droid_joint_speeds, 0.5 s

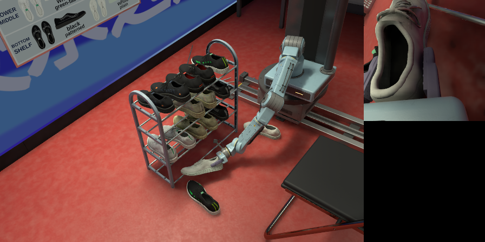R joints -17 104 -33 62 -143 52 29, 766 -95 84, 87 -44 -23, -49 -72 -49, 56. Torso joints 10. Base. Camera 1738 748 1593, -51 -54 -67, -66 75 -10

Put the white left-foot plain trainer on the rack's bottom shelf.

[-0.05, -0.09, -0.02, 0.14, 0.00, 0.04, 0.02, 0.33, 0.000, 0.000, 0.000, 0.000]
